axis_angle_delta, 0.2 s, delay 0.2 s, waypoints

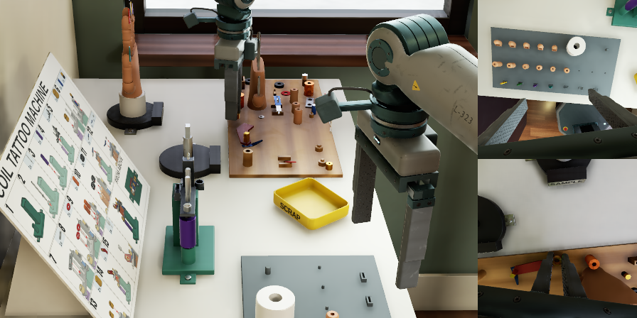R 546 -483 33, 0 0 -100, -46 -89 0, 18. L 528 194 178, 0 0 -100, 0 -100 0, 128. Base. Camera 914 925 767, -23 -83 -50, -97 25 1

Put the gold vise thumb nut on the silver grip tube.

right position: 1.0 3.3 1.2; rotation: 0.01 0.01 1.00 7.9; gripper: 0.0
left position: 0.0 0.1 0.0; rotation: -0.78 -0.62 -0.01 0.1
base: 0.0 0.0 0.0
